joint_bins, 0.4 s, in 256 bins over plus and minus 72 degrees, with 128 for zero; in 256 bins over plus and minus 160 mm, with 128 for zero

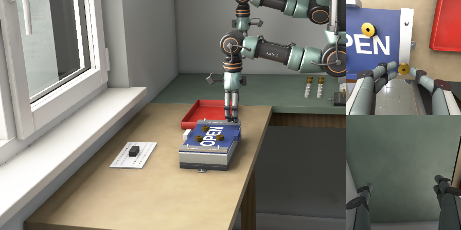R joints 5 33 103 34 -107 -83, 432 -386 160, 0 0 -100, 0 100 0, 126, tips 0 -75 146, 12 74 147, -12 74 147. L joints -8 1 112 1 -103 90, 372 240 86, 1 0 -100, 0 -100 0, 26, tips 0 22 145, 12 -22 146, -12 -21 147. Torso joints 866. Base. Camera 70 1970 664, 27 -91 -31, -96 -26 -5

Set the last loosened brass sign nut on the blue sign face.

127 129 129 129 128 129 255 128 128 128 128 128 128 128 128 128 127 128 129 128 128 128 55 128 128 128 128 128 128 128 128 128 128 128 128 128
